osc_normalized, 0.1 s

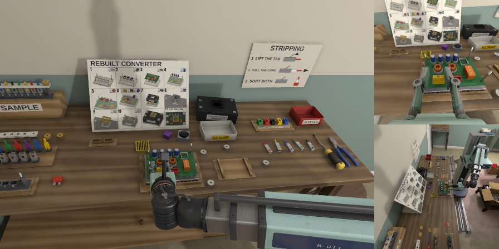R 539 -392 104, -1 -93 -36, -100 2 -1, 34. Base. Camera 595 153 753, -18 -74 -64, -98 16 9

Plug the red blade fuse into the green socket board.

[0.185, -0.035, 0.047, 0.214, -0.027, -0.049, 0.30, 0.000, 0.000, 0.000]
